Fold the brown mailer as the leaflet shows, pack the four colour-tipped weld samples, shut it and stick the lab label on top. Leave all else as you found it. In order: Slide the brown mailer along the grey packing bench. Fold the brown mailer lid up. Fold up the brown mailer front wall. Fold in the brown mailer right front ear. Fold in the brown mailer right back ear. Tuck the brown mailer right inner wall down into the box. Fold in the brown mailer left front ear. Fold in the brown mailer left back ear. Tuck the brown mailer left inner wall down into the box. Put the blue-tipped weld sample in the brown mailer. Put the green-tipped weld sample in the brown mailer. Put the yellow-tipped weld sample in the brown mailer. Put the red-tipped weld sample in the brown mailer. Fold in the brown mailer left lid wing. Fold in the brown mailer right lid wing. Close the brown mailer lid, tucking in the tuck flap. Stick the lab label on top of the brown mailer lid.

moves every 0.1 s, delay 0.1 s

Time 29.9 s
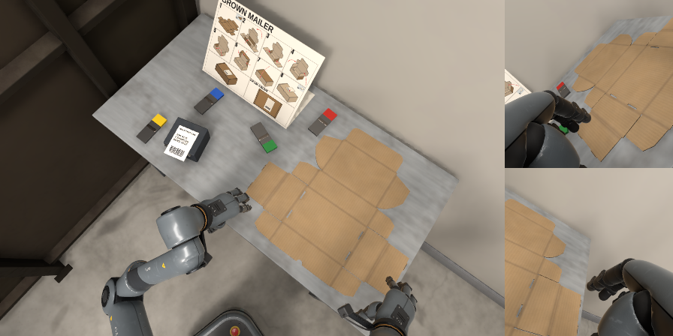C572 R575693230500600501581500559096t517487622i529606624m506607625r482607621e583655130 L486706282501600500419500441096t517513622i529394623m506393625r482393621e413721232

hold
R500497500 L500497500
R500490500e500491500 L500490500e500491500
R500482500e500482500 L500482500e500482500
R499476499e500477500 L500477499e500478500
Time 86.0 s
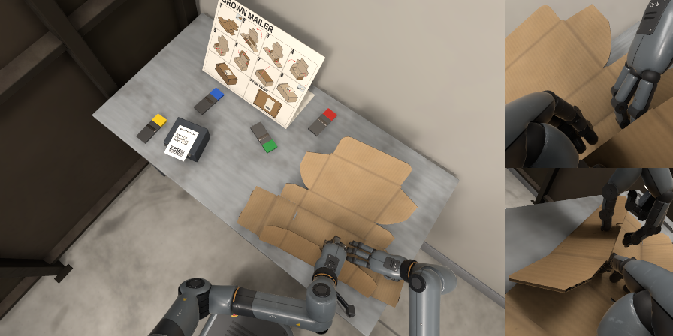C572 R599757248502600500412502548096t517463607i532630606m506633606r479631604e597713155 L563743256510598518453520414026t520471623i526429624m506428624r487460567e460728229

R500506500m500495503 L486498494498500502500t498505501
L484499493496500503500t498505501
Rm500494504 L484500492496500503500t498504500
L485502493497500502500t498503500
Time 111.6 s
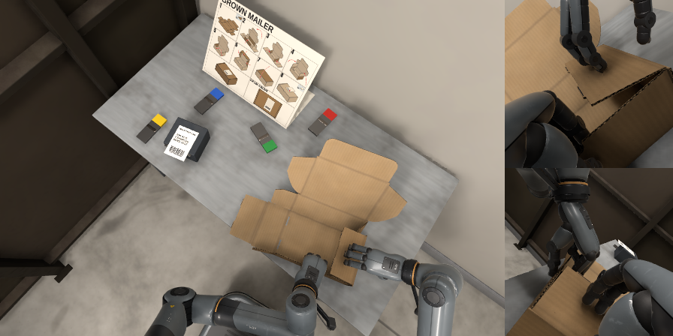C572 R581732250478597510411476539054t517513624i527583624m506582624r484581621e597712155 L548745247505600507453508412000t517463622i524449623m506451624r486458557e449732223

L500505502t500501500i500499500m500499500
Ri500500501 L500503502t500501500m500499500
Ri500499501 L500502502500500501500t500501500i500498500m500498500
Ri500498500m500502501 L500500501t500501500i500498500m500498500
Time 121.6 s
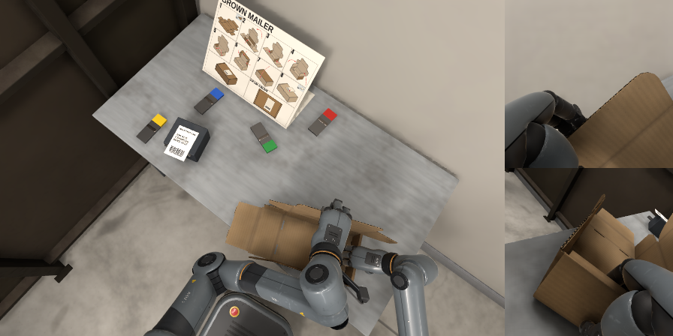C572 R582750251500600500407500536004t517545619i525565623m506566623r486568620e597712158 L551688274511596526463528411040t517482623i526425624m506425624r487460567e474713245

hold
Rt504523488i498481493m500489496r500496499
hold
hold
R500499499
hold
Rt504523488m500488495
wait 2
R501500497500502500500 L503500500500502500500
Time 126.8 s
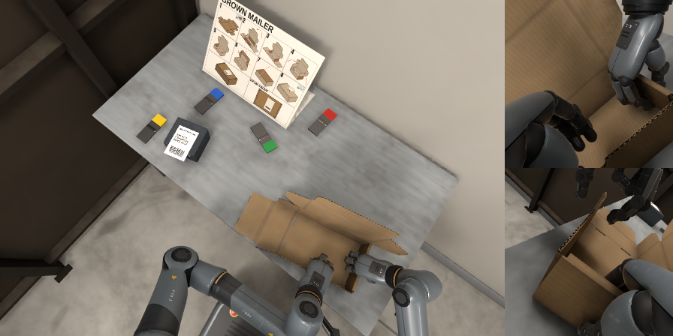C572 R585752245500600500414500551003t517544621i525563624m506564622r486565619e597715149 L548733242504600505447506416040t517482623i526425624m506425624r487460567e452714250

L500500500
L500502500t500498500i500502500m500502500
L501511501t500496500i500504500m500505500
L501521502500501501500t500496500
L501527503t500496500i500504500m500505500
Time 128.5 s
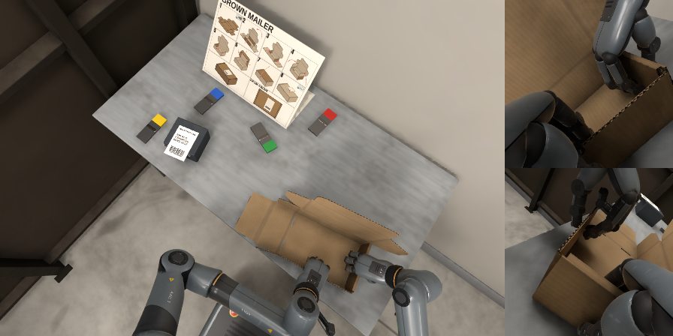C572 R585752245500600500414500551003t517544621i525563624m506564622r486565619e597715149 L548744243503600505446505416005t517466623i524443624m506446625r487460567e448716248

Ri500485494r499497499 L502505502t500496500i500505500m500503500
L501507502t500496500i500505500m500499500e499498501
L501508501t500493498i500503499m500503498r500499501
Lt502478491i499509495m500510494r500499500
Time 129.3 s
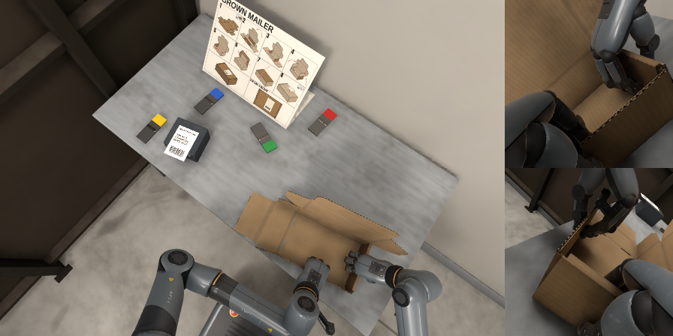C572 R585752245500600500414500551003t517544621i525563624m506564622r486565619e597714149 L548746243503600505446505416000t517462623i524449623m506450623r487458561e448715248

L502506503
L502506505r500499497
L503506505
L503507506
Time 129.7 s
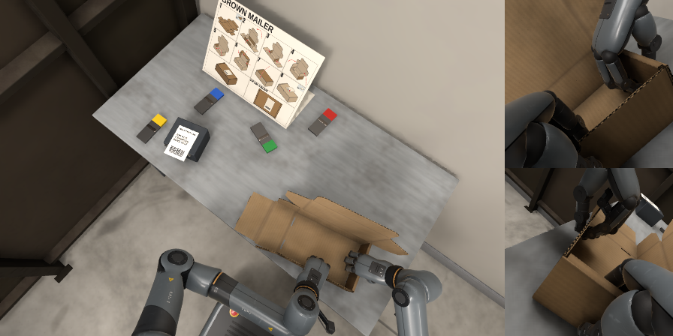C572 R585752245500600500414500551003t517544621i525563624m506564622r486565619e597714149 L549746244503600505446506416000t517462622i524449623m506450623r486457557e449715248

L503507506
L503508507
Rr499497499
hold
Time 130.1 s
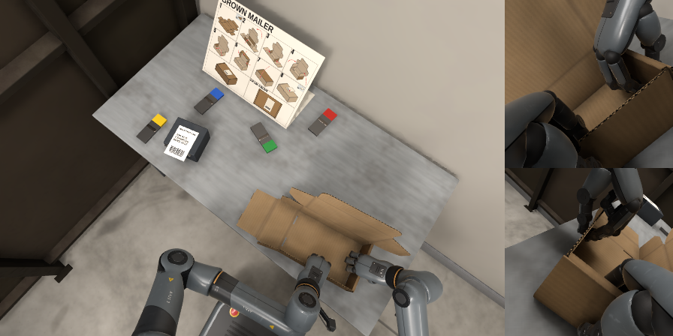C572 R585752245501600500414501552003t517543621i525563624m506563622r486564619e597714149 L550746245503600505445506416000t516462622i524449623m506450623r486456557e449715248

hold
L501508503
L500508502
R499504501 L500508501
R499506500 L500508500
R498507501
R498508501
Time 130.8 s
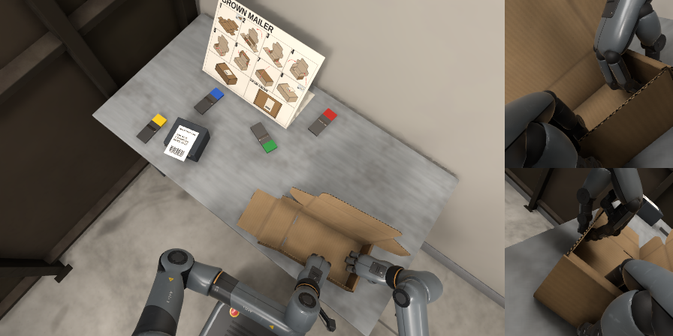C572 R585752245500600500414500552003t517543621i525563623m506563622r486564619e597714149 L549746245503600505446506416000t516462622i524449623m506450623r486456557e449715248

R498509501 L500508501
R498510501
Lt506465481m500517490r500501499
Rt505530482i499484494m500493499r500500501
hold
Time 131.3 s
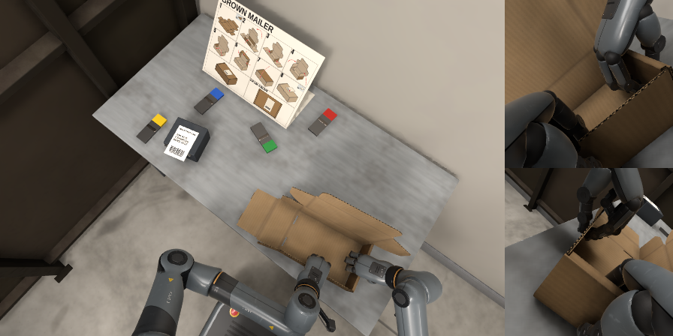C572 R585752245501600501414500552003t517543621i525562623m506563621r486564618e597715149 L549746245503600505446506416000t516462622i524449623m506450623r486457557e449715248

hold
hold
Rr500498500 L500506501t505469485i499514493m500516491
R498509501 L500504501t502485494i499507497m500507496
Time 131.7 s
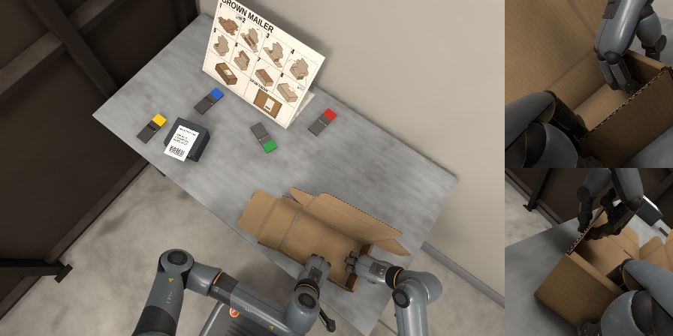C572 R586752245500600501414500552003t517543621i525563623m506563622r486564620e597715148 L549746245503600505446506416000t516462622i524448623m506449623r486457556e449715248

L500502501t500501500i500500499m500501500
L500501501t500501500i500499500m500499500
Lt500501500i500499500m500499500
L500498501t500501499i500498500m500498499
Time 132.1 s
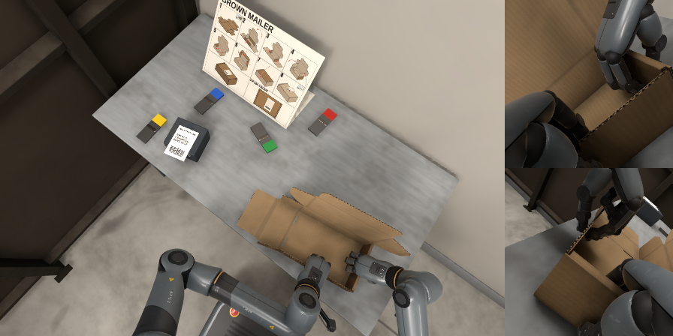C572 R586752245500600501414500552003t517543621i525563623m506563622r486564620e597715148 L549746245503600505446505416001t516464623i524446623m506447624r486457556e449715248

L500486501t500503500i500497500m500497500
L501474501500500499500t500510501i501488501m500486500r500501505e507494506
L503472498502499498500t500515501i502483501m500481500e509494506
R498509501499500500500 L505477496505499497500t500518501i502481501m500480501r500501505
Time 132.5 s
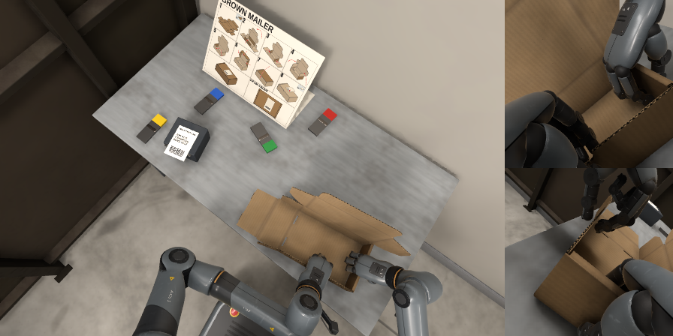C572 R586752245500600501414500552003t517543621i525563623m506563622r486564620e597715148 L550737244504600506446507416022t516473623i525435624m506434624r487458560e451714250

L508484491510498495500t500515501i501484501m500485501r500501505
R498509500 L511489486513498493500t500509500r500501505
L514493484514498491500m500496500r500501504
L515496485514498491500
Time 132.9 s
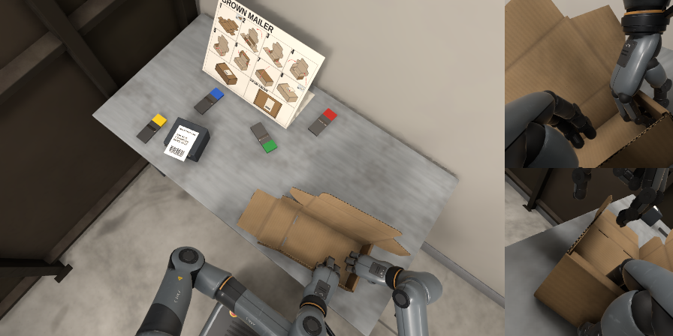C572 R586752245500600501414500552003t516543621i525563623m506563622r486564620e597715148 L554731239514596523451527417051t516487623i527419625m506420625r487460566e457714249

Rr500497500 L519500484512499493500
L524503485510499495500e528500494
L527506486508500496500e530499492
Rr500496499 L528508487506500496500e527500490
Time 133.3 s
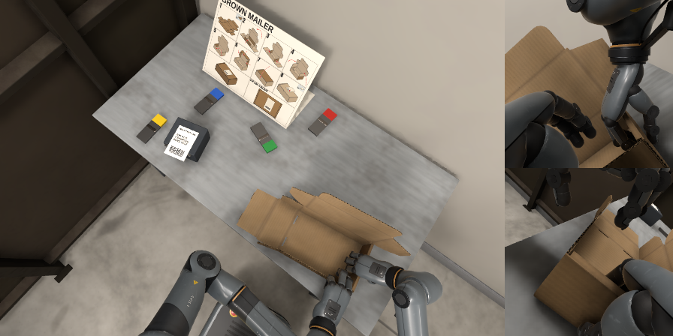C572 R585752245500600501414500552003t516543621i525563623m506563622r486564620e597715148 L564731233522589539455545423052t516488623i527419625m506419625r487460566e469714246

L522510489504500497500
L516510493503501498500
L508507498
hold
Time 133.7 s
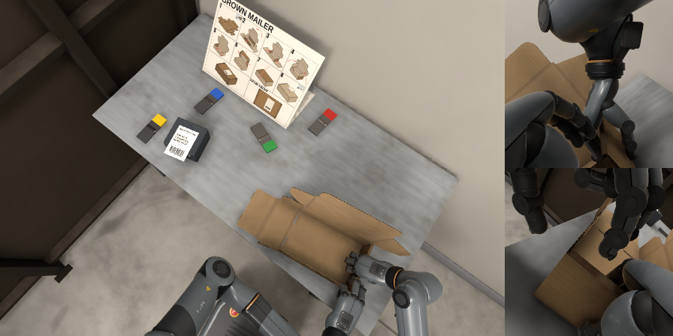C572 R585752245500600501414500552003t516543621i525563623m506563622r486564620e597715148 L571734229525586543456550425052t516488623i527419625m506419625r487460566e475715242

L500502501
hold
hold
L500503502
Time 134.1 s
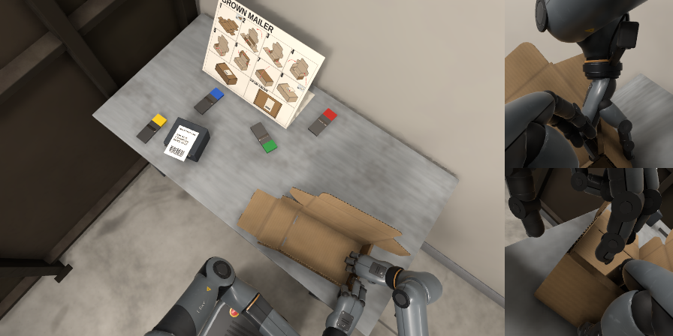C572 R585752245500600501414500552003t516543621i525563623m506563622r486564620e597715148 L571735229525587543456550425052t516488623i527419625m506419625r487460566e475715242

L500505502
L500507502
L500507502
L500506502
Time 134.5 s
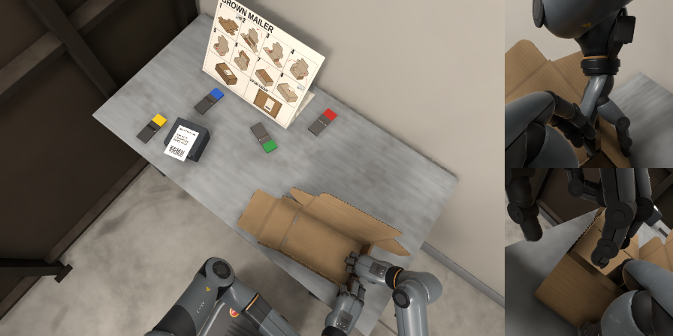C572 R585752245500600501414500552003t516543621i525563623m506563622r486564620e597715148 L571737229525587543456550425052t516488623i527419625m506419625r487460566e474715242

L501505501
L501505501
L500505501
L500505502
